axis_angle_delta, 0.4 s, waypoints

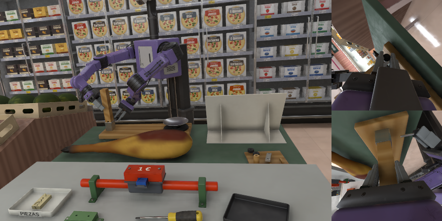R 484 79 978, -49 44 -75, -67 -74 0, 45. L 383 0 863, 81 23 -54, -57 51 -64, 20. Base. Camera 931 1585 1383, -48 -83 -29, -85 52 -9

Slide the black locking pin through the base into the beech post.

right position: -0.1 0.0 -3.8; rotation: -0.87 -0.49 0.05 0.7; gripper: 3.5
left position: 0.1 0.1 0.0; rotation: -0.54 0.84 -0.07 0.1; gripper: 0.0
base: 0.0 0.0 0.0
